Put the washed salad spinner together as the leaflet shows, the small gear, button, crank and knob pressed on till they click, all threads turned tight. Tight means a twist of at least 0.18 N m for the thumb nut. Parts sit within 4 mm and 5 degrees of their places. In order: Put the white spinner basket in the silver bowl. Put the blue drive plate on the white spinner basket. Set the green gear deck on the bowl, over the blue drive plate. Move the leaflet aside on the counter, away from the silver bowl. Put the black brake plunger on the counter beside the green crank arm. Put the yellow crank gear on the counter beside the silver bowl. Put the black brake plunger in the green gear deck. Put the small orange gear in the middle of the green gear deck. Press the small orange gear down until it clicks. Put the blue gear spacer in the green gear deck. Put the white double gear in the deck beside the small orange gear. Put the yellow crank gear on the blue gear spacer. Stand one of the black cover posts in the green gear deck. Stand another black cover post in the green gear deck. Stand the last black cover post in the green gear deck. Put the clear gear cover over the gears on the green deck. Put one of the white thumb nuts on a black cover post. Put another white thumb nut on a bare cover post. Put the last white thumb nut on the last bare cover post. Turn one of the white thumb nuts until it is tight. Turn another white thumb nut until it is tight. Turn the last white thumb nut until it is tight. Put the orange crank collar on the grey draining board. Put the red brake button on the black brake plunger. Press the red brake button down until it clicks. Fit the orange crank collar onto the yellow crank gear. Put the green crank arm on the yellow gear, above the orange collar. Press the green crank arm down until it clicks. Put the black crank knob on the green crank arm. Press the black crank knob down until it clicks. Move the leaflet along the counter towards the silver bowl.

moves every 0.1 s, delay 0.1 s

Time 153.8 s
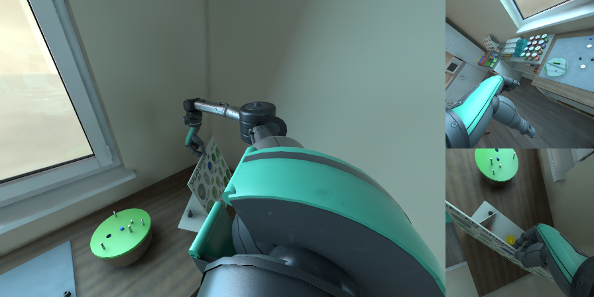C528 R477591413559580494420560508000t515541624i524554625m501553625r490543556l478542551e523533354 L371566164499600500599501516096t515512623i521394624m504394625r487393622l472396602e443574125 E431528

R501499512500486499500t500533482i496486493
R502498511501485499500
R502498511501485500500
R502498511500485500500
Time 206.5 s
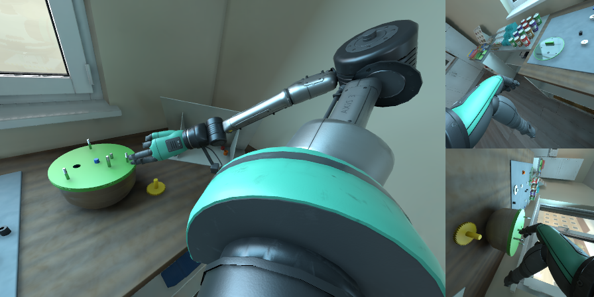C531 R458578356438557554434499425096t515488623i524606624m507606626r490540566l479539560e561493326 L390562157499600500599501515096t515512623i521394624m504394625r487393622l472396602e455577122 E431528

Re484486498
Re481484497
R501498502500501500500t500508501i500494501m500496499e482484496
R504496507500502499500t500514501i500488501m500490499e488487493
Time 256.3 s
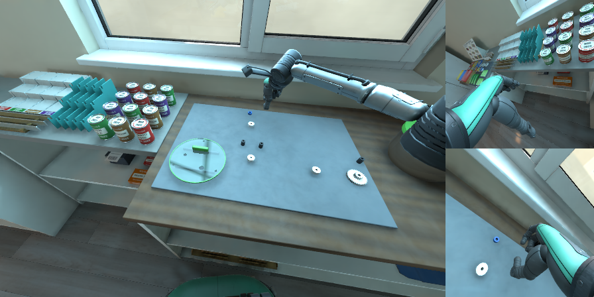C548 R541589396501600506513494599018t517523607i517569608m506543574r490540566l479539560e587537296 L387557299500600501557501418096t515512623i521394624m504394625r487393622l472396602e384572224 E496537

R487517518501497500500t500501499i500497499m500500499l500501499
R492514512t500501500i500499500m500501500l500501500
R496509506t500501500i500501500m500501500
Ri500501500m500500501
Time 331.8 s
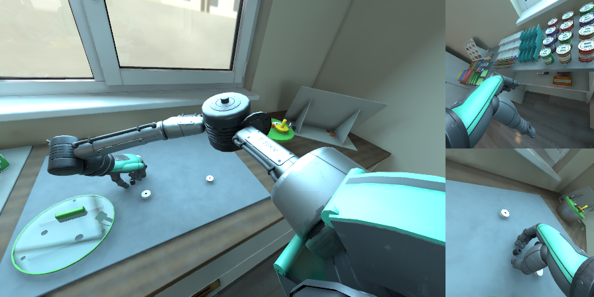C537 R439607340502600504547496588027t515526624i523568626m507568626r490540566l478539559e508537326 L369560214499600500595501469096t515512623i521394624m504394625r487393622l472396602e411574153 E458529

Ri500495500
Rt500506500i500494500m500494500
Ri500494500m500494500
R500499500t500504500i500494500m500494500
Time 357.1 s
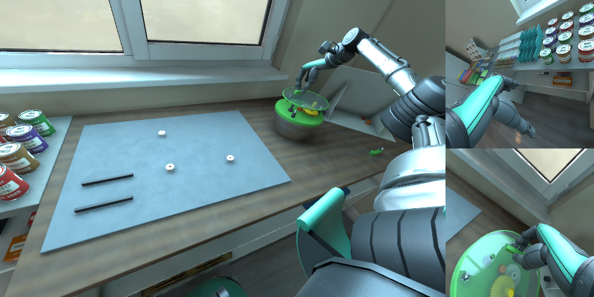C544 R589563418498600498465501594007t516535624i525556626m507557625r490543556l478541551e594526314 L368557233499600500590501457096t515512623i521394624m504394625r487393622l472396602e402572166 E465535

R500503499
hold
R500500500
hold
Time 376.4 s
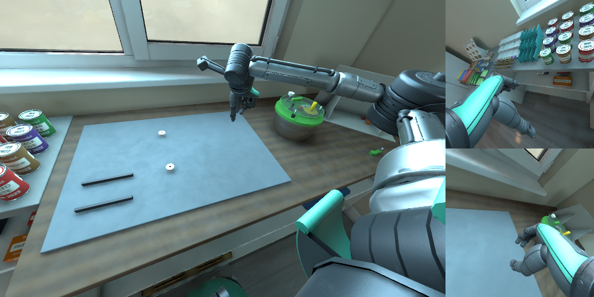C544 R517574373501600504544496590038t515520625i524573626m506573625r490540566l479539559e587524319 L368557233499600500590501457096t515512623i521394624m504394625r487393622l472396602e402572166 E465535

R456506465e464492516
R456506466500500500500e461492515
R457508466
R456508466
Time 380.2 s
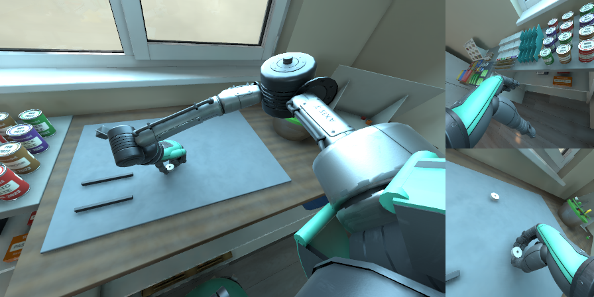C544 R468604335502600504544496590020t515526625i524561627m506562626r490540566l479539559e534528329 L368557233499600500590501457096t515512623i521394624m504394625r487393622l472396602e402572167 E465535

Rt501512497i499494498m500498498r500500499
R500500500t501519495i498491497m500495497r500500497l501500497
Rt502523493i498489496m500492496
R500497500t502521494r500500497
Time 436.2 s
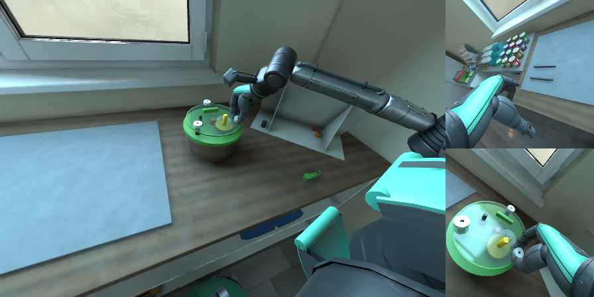C544 R519571366498600502477497597016t516529624i523559624m507562625r491540561l479540555e605531303 L368557233499600500590501457096t515512623i521394624m504394625r487393622l472396602e402572167 E465535

R499500501500556499500e460495538
R499500500500555499500t500515496i499496499m499489496r500500498
R500500500500548498500t500507498i500498499m499495498r500501500
R500500500500539498500t501500500i500501500m500500499r500500501l500500501
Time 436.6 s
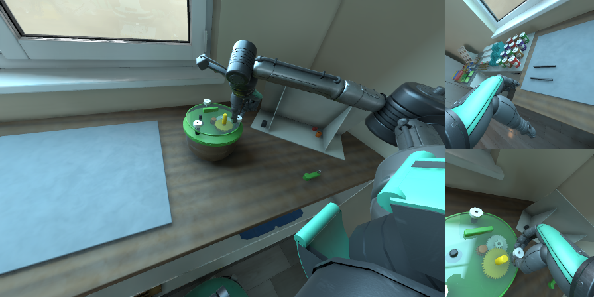C544 R519571366500600503552497585017t516529624i523559624m507563626r490540558l479540553e591530317 L368557233499600500590501457096t515512623i521394624m504394625r487393622l472396602e402572167 E465535

R500500500499530499500t501499500i500501500m500501500e473487514
R500500499499517500500t501499500i500502500m501501500r500500501
Rt501498500i500502500m500501500
Rt500496500i500504500m500503499
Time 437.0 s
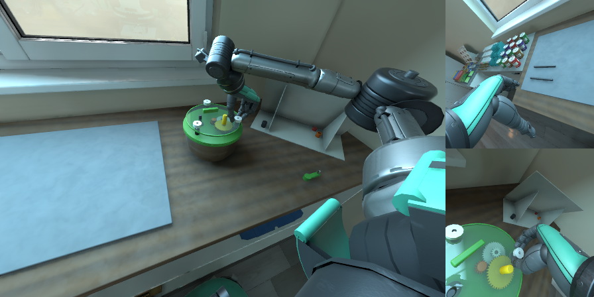C544 R519572366501600503578497562021t516527624i523561624m507565626r490540560l478540554e580527323 L368557233499600500590501457096t515512623i521394624m504394625r487393622l472396602e402572167 E465535

Rt499496500i500507501m500506499r500500502l501500502
Rt499498500i500507501l500499504
R500499500500493499500m500502500
R500498500500479500500r500500502l500500504
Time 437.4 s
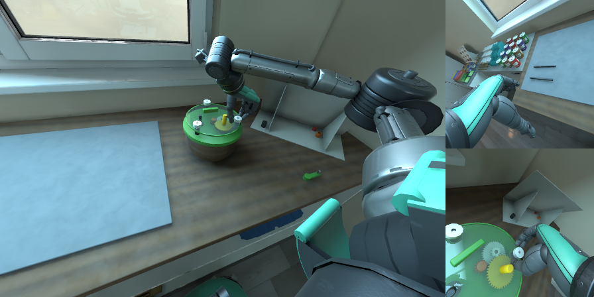C544 R519572366502600502578497563031t515524624i523568625m507571625r490540562l479539556e580527323 L368557233499600500590501457096t515512623i521394624m504394625r487393622l472396602e402572167 E465535

R501497499500464500500r500500502l500500502
R501498498500453500500i501501500r500500502
R501499498500448500500r500500502
R500500499499446501500r500500502
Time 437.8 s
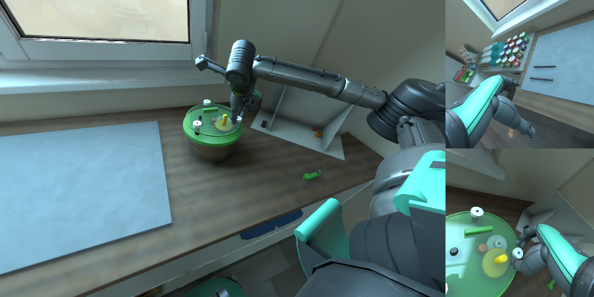C544 R519571366501600503534497594031t515524624i524569625m507570625r490540564l478539559e590528317 L368557233499600500590501457096t515512623i521394624m504394625r487393622l472396602e402572167 E465535

R500500499499445501500
R500499499500444501500
R501499498500446502500t500504500i500496500m499495500
R501499499500448502500t500509500i500491500
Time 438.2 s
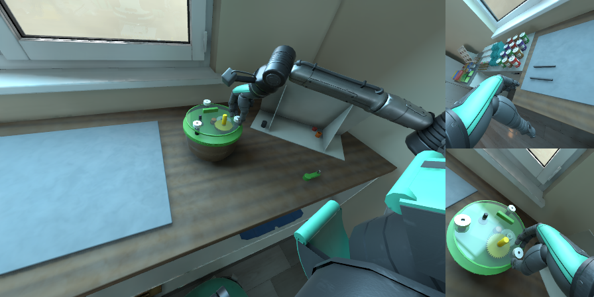C544 R519571365500600502458498591031t515524624i524570625m507570625r490540565l478539559e605531304 L368557233500600500590501457096t515512623i521394624m504394625r487393622l472396602e402572167 E465535

R501499500500451502500t500504500i500494500
R501500501500455502500t500503500i499496500m500495500
R501501501500464502500t499497500i499498500
R500500501500479501500t499500500i499500500m500498500
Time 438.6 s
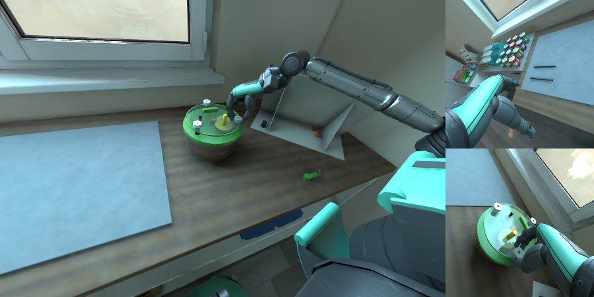C544 R519571365498600501411497546020t516529624i524562625m506564625r490540565l478539559e607532301 L368557233499600500590501457096t515512623i521394624m504394625r487393622l472396602e402572167 E465535

Rt499508498i500498499m500499499r500500499
Rt501518495i499494498m500496498r500500497l501501497
Rt501522493i499492498m500493497
Rt501517495i499493498m500493497r500500497
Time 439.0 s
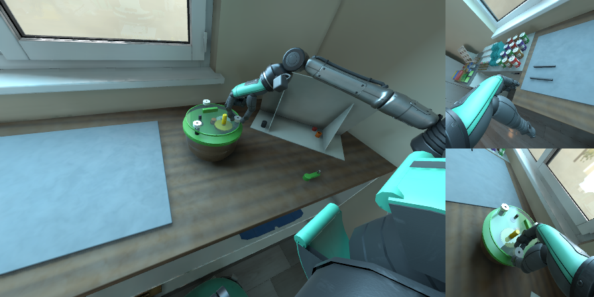C544 R519571365497600501406497535018t516530624i523561625m506564625r490540564l479539558e606532302 L368557233499600500590501457096t515512623i521394624m504394625r487393622l472396602e402572167 E465535

Rt500513496i499494498r500500497l500500498
R499500500500507500500t500512497m500494498l500500498
R499500500500521500500r500500497l500500498
R500500499500535500500r500500497l500501498
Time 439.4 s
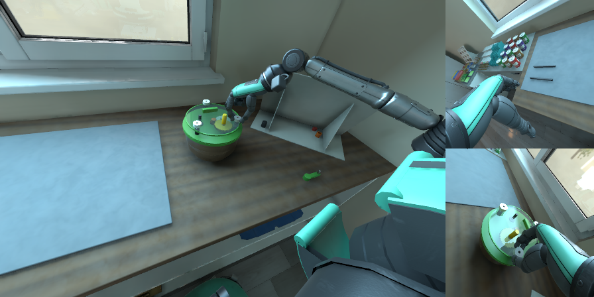C544 R519571365497600501409497542017t515530624i523561625m506563625r491540560l479540555e606532302 L368557233499600500590501457096t515512623i521394624m504394625r487393622l472396602e402572167 E465535

R500500500500544500500t501514496l500501498
R500500501500549500500t503516495i499493498m500491496r499501498l500501498
R499500501500552499500t503518494m499490496l500501498
R499500501501554499500i499492498
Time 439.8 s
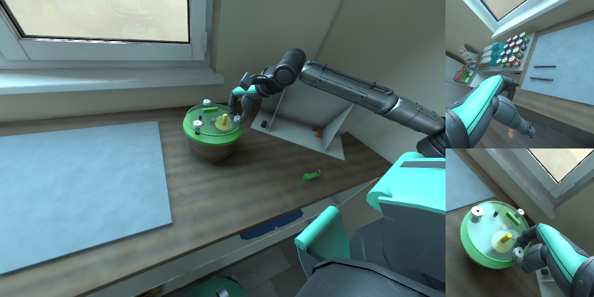C544 R519571365498600502451497587017t514531624i523561625m507564625r490540558l478541552e607532300 L368557233499600500590501457096t515512623i521394624m504394625r487393622l472396602e402572167 E465535

R499500501501555499500t503518494r500501499
R500500501501556499500e463497537
R500500502500556499500
R501500501500552499500t502512497i499495499m500494498
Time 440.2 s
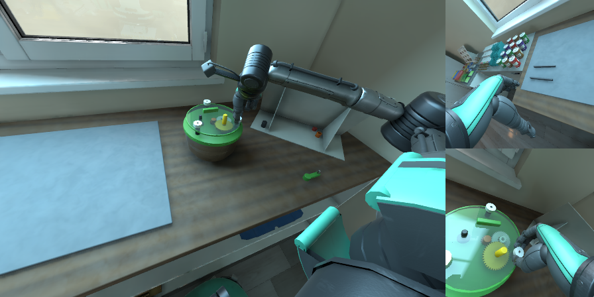C544 R519572366499600503527497596016t515531624i524560625m506564625r490541557l478542551e597531312 L368557233499600500590501457096t515512623i521394624m504394625r487393622l472396602e402572167 E465535

R501500500500543499500t500503500i500499500m500499500e463497524
R500500500499535499500t500499500i500501500m500501500e471490517
R500500500499523499500t500499500i500501500m500501500e480484510
Rt500498500i500502500m500502500
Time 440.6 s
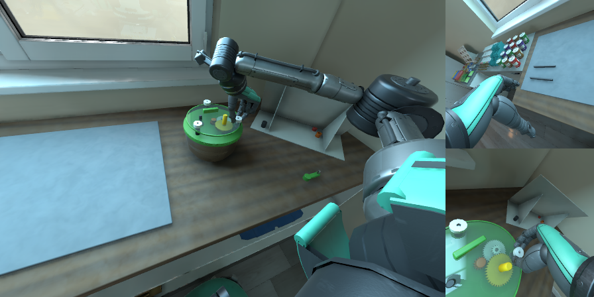C544 R519572366501600503575497566019t514529624i524561625m506565626r490541557l478542551e582529322 L368557233499600500590501457096t515512623i521394624m504394625r487393622l472396602e402572167 E465535

Rt500498500i500503500m500502500
Rt500495500i500507500m500505500r500499502l500499501
R500500499500500500500m500503500l500500503
R500500500t501497500i500505500r500499506l500499503
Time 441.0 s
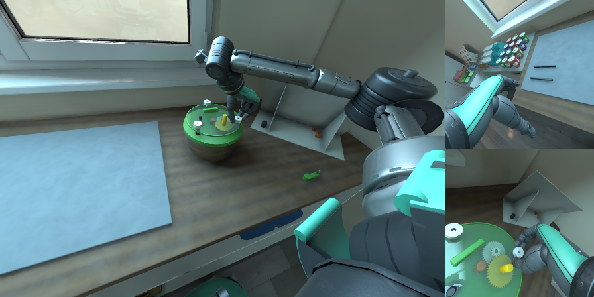C544 R519572366502600503578497563027t514526624i524566625m506569626r490541557l478541552e580527323 L368557233499600500590501457096t515512623i521394624m504394625r487393622l472396602e402572167 E465535

R500499500500496500500l501497504
R501498499500482500500l501498505
R501498499500467500500m501500500r500500502
R501499498499455500500r500500502
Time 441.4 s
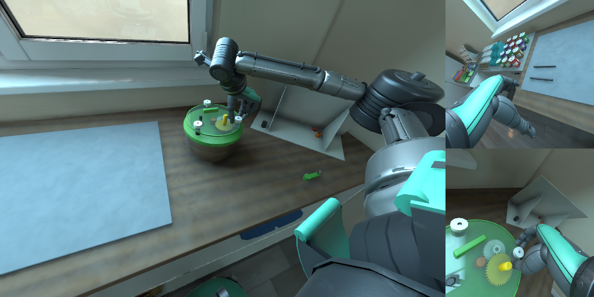C544 R519572366502600503567497575031t515524624i524569625m506570626r490540563l479539557e583527322 L368557233500600500590501457096t515512623i521394624m504394625r487393622l472396602e402572167 E465535

R500499498499448500500r500500502l500500502
R500500498500445501500r500500502
R500499499500444501500r500500502
R501499499500445501500
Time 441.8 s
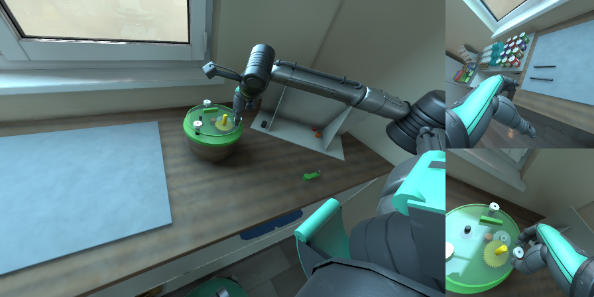C544 R519572366500600502500498600031t515524624i524569625m507570626r490540565l479539560e598530311 L368557233500600500590501457096t515512623i521394624m504394625r487393622l472396602e402572167 E465535

R501499499500445502500t500504500i500497500m500495500
R501500499500447502500t500505500i500496500m500494500
R501499500500450502500i500496500
R501499501500454502500t500504500i500495500m500494499
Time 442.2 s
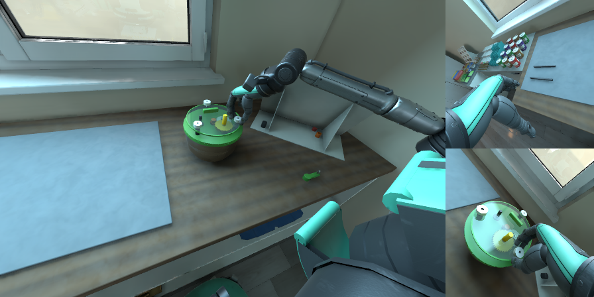C544 R519571365499600502430498572023t515528624i524567625m507566626r490540566l479539560e607532300 L368557233499600500590501457096t515512623i521394624m504394625r487393622l472396602e402572167 E465535

R500500500500461502500t500504500i500495500m500499499
R500500500500476501500t499499500
Rt500507498i499499499m499496498r500500499l500500499
Rt500514495i499496498m499492497r500500497l501500497
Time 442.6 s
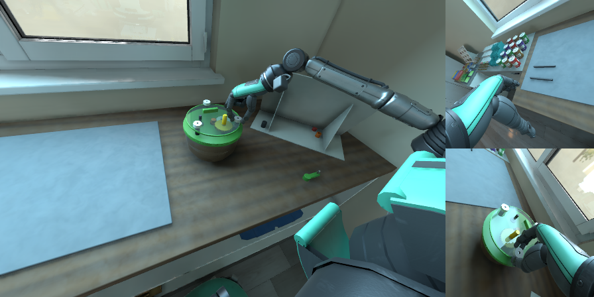C544 R519571365497600501406497534020t516528625i524562625m507565625r490540566l479539560e606532302 L368557233499600500590501457096t515512623i521394624m504394625r487393622l472396602e402572167 E465535

Rt501520493i499494497m499489496
R500500500500502501500r500500497
R499500500500515500500i499494498m500489496r500500497l501500497
R499500500500530499500t500516495
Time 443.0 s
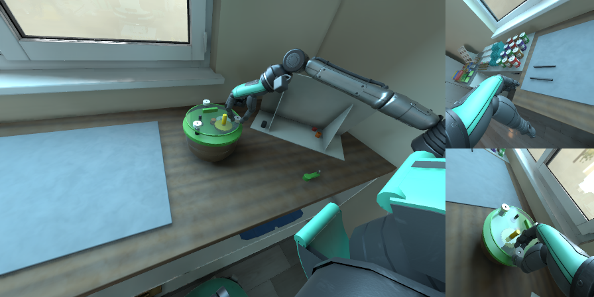C544 R519572365496600501407496536016t516532623i524560624m506564625r490540563l479539557e606532302 L368557233499600500590501457096t515512623i521394624m504394625r487393622l472396602e402572167 E465535

R499500500500542499500t499510497i499498499m500491497r500500497
R500500500500548500500t500513496i499496499m500490496r500500497l500500498
R500500501500551500500t500516495m500489496l500500498
R500500501501554500500t501517495i499494499m500488496r500501497l500501498
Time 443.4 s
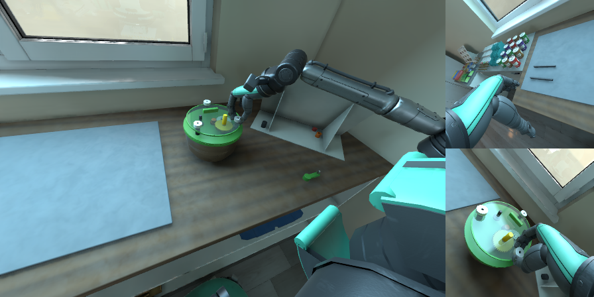C544 R519572365498600502444497583016t515531623i523561624m506564625r490540559l479539554e608532300 L368557233499600500590501457096t515512623i521394624m504394625r487393622l472396602e402572167 E465535

R500500501501555499500
R500500502500556500500l500501499
R500501502500556500500e459495538
R501501501500555499500t501514495i499496498m499490496r499501499l500501499
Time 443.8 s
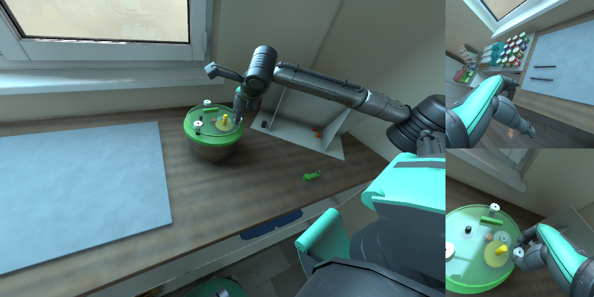C544 R519572366498600503518497598016t515531624i523560624m507564626r491540557l479540552e599531310 L368557233499600500590501457096t515512623i521394624m504394625r487393622l472396602e402572167 E465535

R501500500500548498500t500506498i500498499m500496498r500501500
R501501500499538499500t500500499i500501500m500501500r500500501l500500501
R501500500499528499500t500499500i500501500m500501500r500499501l500499501e475488513
R501500499499515499500t500499500i500502500m500502500
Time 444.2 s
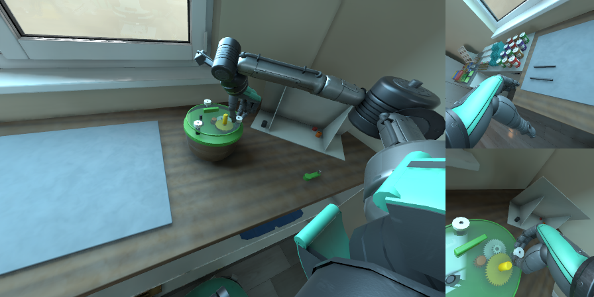C544 R519572366501600503573497569018t515530624i524561624m507565625r490541557l478541552e584530321 L368557233499600500590501457096t515512623i521394624m504394625r487393622l472396602e402572167 E465535

Rt500498500i500502500m500502500
R500500500500500500500t500496500i500505500m500505500
R500500500t500495501i500507501m500504500r500500502l500500503
Rm500502500r500501505
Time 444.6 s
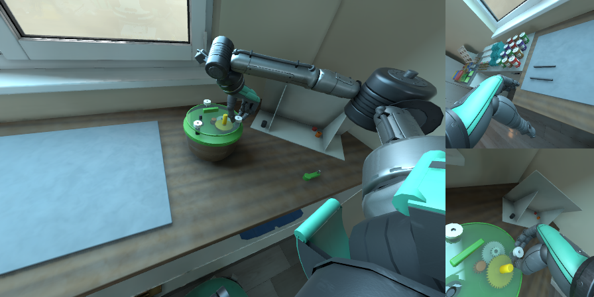C544 R519572366502600503578497562025t515527624i524565624m507569626r490540558l478540553e580527323 L368557233499600500590501457096t515512623i521394624m504394625r487393622l472396602e402572167 E465535

R500499500500494500500
R500498500500480500500r500499503l500500502
R500498500500465500500r500499503
R500499499499453501500r500500502l500500502
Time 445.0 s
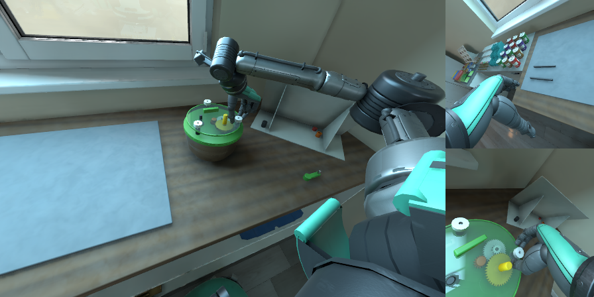C544 R519571366502600503565497576031t515524625i524569625m507570626r490540563l478540556e583527322 L368557233500600500590501457096t515512623i521394624m504394625r487393622l472396602e402572167 E465535

R500499498499447501500r500500502
R501499498500444501500r500500502l501500502
R501499498500443501500
R500499499500443501500
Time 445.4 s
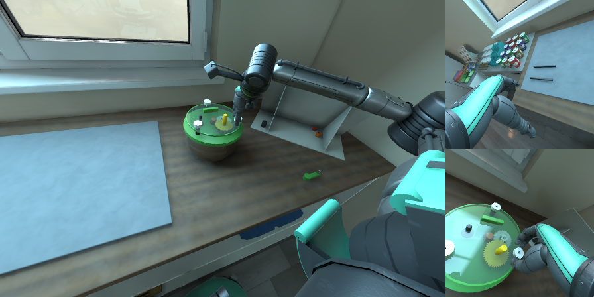C544 R519571366500600502496498600031t515524625i524569625m507570626r490540565l478540558e599530310 L368557233500600500590501457096t515512623i521394624m504394625r487393622l472396602e402572167 E465535

R500499499500444501500t500506500i500496500m500495500l500499501
R501499500500446502500i500495500m500494500
R502499500500449502500t500506500i500495500m500494500
R501500500500454502500i500495500m500494500
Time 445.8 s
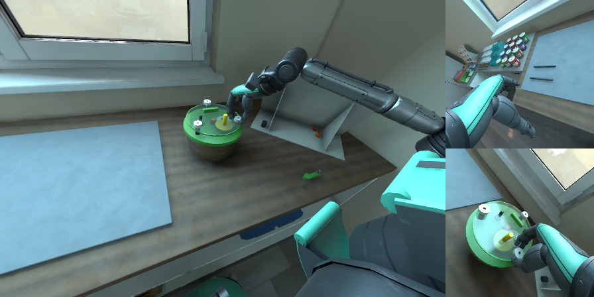C544 R519571365499600501427498568023t515528625i524566625m507565626r490540566l478539559e607532300 L368557233499600500590501457096t515512623i521394624m504394625r487393622l472396602e402572167 E465535

R500500500500462502500t499502499i500499500m500498499
R500500501500477502500t499510497i499497499m499495498r500501498l501500499
Rt500518494i499494498m499493496r500500497l501500497
Rt500521493i499492497m499491496
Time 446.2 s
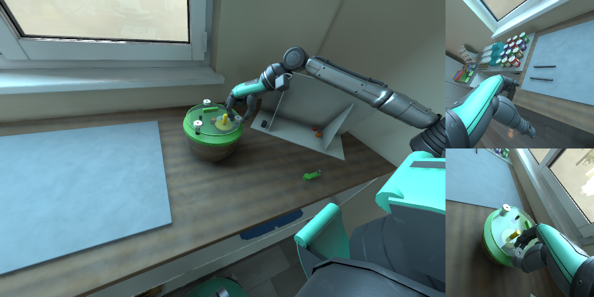C544 R520571365497600501405497530019t516529624i523562625m506564626r490540565l479539559e606532302 L368557233499600500590501457096t515512623i521394624m504394625r487393622l472396602e402572167 E465535

Ri499494498m500490496r500500497
R499500500500504500500i499495498m500488495r500500497l501501497
R499500500500517500500
R499500500500532499500r500500497
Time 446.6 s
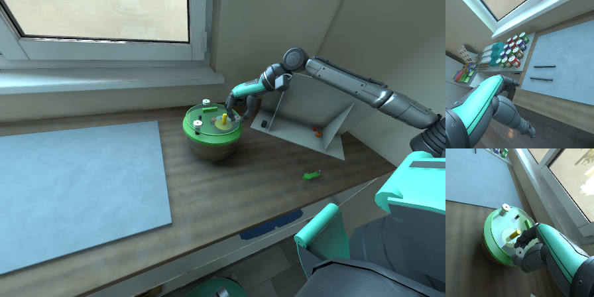C544 R519571365497600501406497534015t516531624i523559624m506564625r490540561l479539555e606532302 L368557233499600500590501457096t515512623i521394624m504394625r487393622l472396602e402572167 E465535

R500500500500543499500r500500497l500500498
R500500500500549500500
R500500500500553500500
R500500501500555500500r499501498l500501499
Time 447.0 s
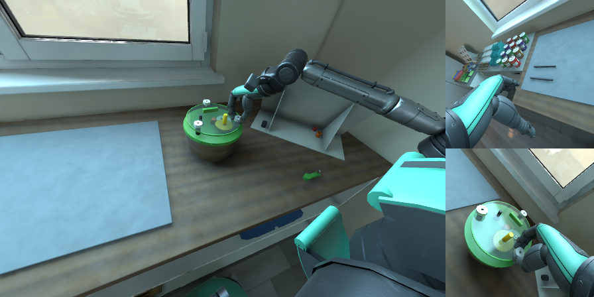C544 R519572365498600502443497582015t515532624i523559624m506565625r491540559l479540553e608532300 L368557233499600500590501457096t515512623i521394624m504394625r487393622l472396602e402572167 E465535

R499500501501556500500
R500500501501557499500
R500500501500557499500r500501499l500501499e460496538
R501500501500556499500t501514496i499497499m500490496
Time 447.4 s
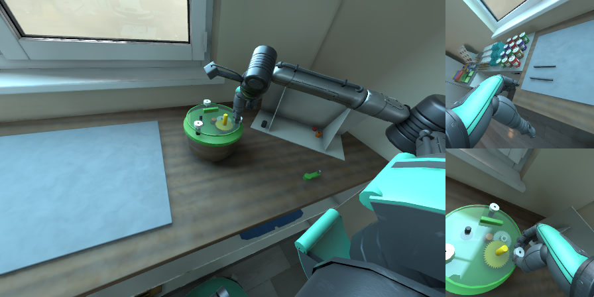C544 R519572366499600503519497598015t515532624i523560624m506565625r490541557l479541552e599531310 L368557233499600500590501457096t515512623i521394624m504394625r487393622l472396602e402572167 E465535

R501500500500547499500t500505499i500499500m500496499
R501500500500538499500t499500500i500501500m500501500r500499500l500499501e466494520
R501500499499527499500t500499500i500501500m500501500e477486512
R501500499499514499500t500499500i500502500m500502500
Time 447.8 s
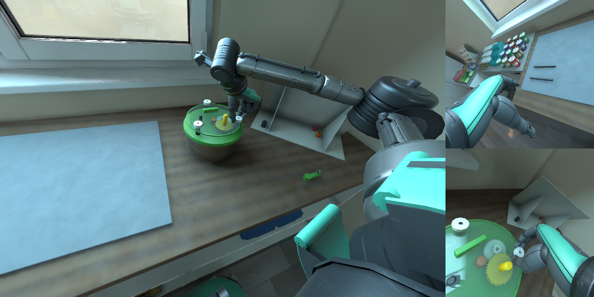C544 R519572366501600503573497568018t515530624i524561624m507566626r490541557l478541552e583530322 L368557233499600500590501457096t515512623i521394624m504394625r487393622l472396602e402572167 E465535

Rt500498500i500502500m500502500
Rt500496500i500504500m500504500
Rm500503500
hold
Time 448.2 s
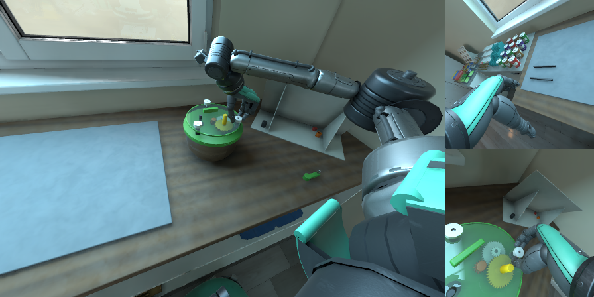C544 R519572366502600502578497562024t515527624i524564624m507569626r490540557l478540552e580527323 L368557233499600500590501457096t515512623i521394624m504394625r487393622l472396602e402572167 E465535

Rt500498500i500503501r500500502l500500502
R500498500500488501500i500503501r500501505l500500503
R500497500500472501500i500503501r500500505l501499503
R501497500500458500500t500499500i500502500l501498503
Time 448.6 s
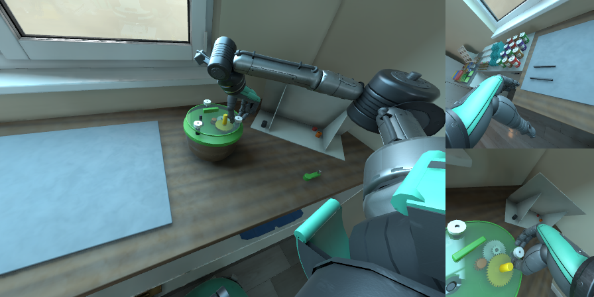C544 R519572366501600502571497571029t515525624i524568625m507570626r490540560l478540554e582527322 L368557233500600500590501457096t515512623i521394624m504394625r487393622l472396602e402572167 E465535

R501499499500450500500r500500502l501498503
R500500498500446501500i500501500r500500502
R500500498500445501500r500500502
R500499499500444501500r500500502l500500501
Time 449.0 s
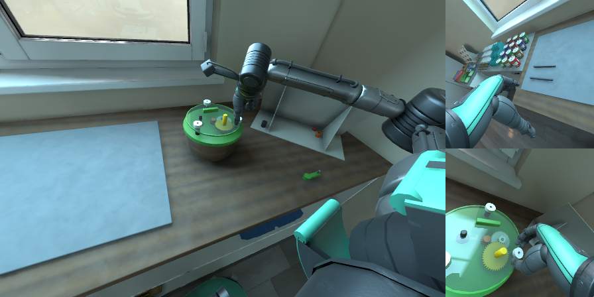C544 R519571366500600502507498600030t515525624i524569625m507570626r490540563l479538558e597530312 L368557233500600500590501457096t515512623i521394624m504394625r487393622l472396602e402572167 E465535

R501499499500444501500t500501500i500499500m500497499r500500502l500501502
R501499499500446502500t500504500i500495500m500494499
R501499500500448502500m500494500
R501500500500452502500i500495500m500495500
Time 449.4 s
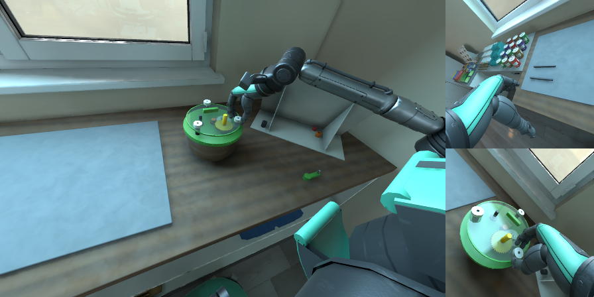C544 R519571365499600501435498576025t515526624i524567625m507566625r490540566l479539559e607532301 L368557233499600500590501457096t515512623i521394624m504394625r487393622l472396602e402572167 E465535

R501500501500457502500t500498500i500495500m500496500
R500501501500470502500t499500500i500499500m500499500
R499500500500486501500t500508498i499497499m500496498r500500499l500500499
R500500499t501517496i499495498m499494497r500500497l501500497
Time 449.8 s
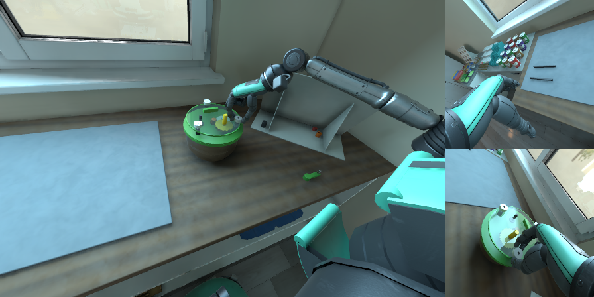C544 R519571365496600501406496534022t515526624i524563625m507563625r490540566l479539560e606532302 L368557233499600500590501457096t515512623i521394624m504394625r487393622l472396602e402572167 E465535

Rt502520494i499493497m499492496
Rt501517495m499491496r500500497
R500499500499501500500t501517495i499493498m500489496r500500497l501500497
R500499500499512500500
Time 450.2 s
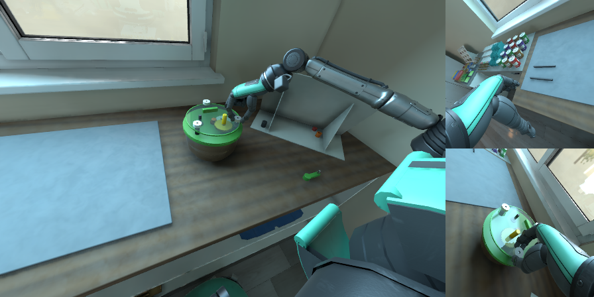C544 R519571365497600501406497533017t516530624i523560624m506563625r490540562l479539557e606532302 L368557233499600500590501457096t515512623i521394624m504394625r487393622l472396602e402572167 E465535

R500500500500527500500r500500497
R500500500501540500500i499494498r500500497l500500498
R499500500500547499500
R499500501500551499500
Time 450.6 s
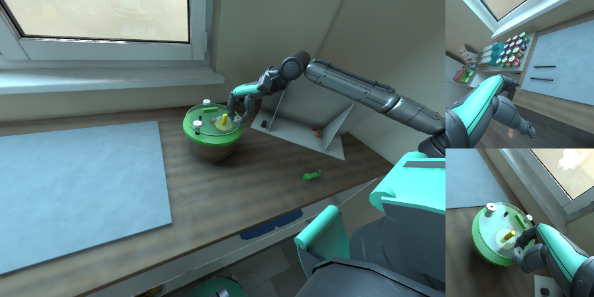C544 R519571365497600501427497568016t515530624i523560624m507563625r491540559l479539554e608532300 L368557233499600500590501457096t515512623i521394624m504394625r487393622l472396602e402572167 E465535

R499500501501554500500r499501498l500501498
R500500501501555500500
R500500501501556499500
R500500502500556499500e459497539
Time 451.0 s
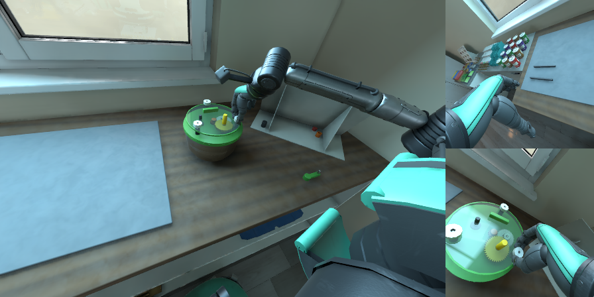C544 R519572366498600503494497600016t515530624i523560624m507563625r490540557l479540552e603531305 L368557233499600500590501457096t515512623i521394624m504394625r487393622l472396602e402572167 E465535

R500500502500556499500m499490496r500501500l500501500
R500500501500549498500t501508498i500498499m500495498
R500500500500540498500t501500500i500501500m501500500r500499500l500499500e463496523
R500500500499531499500t500499500m500501500r500499500l500499500e472486515
